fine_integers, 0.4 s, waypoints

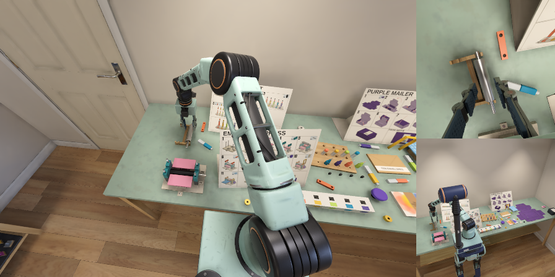R 566 311 85, 1 0 -100, -1 -100 0, 42. Base. Head 6 53. Camera -6 143 754, 60 6 -80, 11 -99 0
56647,31111,8547,31376,-205,139,4174,0,0,0,1060,9263

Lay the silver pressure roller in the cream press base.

56125,31463,3881,31383,-197,44,4174,-1,-1,0,1056,9262
